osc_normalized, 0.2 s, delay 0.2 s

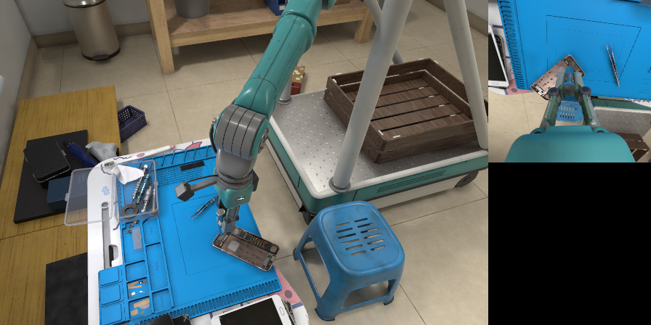R 770 504 78, 15 2 -99, 14 -99 0, 14. Camera 859 895 673, -21 -66 -72, -95 30 1

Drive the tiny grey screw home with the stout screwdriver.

[0.000, 0.008, 0.000, -0.003, -0.001, -0.236, 0.89]
